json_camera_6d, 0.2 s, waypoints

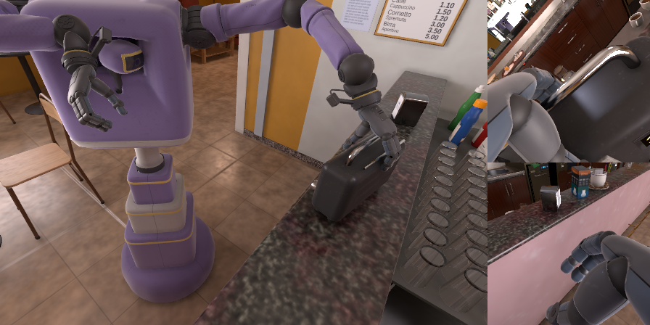R -287 -101 533, 57 69 45, -26 67 -70, 41, tips 17 12 106, 26 69 107, 7 69 107. L 299 -16 585, -2 82 58, -62 -46 63, 83, tips 18 18 100, 26 -86 107, 7 -86 107. Camera 472, 6 -79 -61
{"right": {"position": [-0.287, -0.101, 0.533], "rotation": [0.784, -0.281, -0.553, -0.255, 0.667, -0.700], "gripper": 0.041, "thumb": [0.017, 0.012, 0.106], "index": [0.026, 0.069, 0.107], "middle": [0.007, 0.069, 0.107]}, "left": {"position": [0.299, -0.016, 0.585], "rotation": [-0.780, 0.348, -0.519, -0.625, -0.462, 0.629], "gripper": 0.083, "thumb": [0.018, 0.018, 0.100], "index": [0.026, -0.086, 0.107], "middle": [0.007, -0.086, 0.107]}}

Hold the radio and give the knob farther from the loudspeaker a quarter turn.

{"right": {"position": [-0.288, -0.101, 0.533], "rotation": [0.783, -0.284, -0.554, -0.254, 0.667, -0.701], "gripper": 0.042, "thumb": [0.017, 0.011, 0.106], "index": [0.026, 0.069, 0.107], "middle": [0.007, 0.068, 0.106]}, "left": {"position": [0.299, -0.030, 0.572], "rotation": [-0.781, 0.346, -0.520, -0.624, -0.456, 0.634], "gripper": 0.073, "thumb": [0.018, -0.001, 0.105], "index": [0.026, -0.059, 0.105], "middle": [0.007, -0.070, 0.107]}}
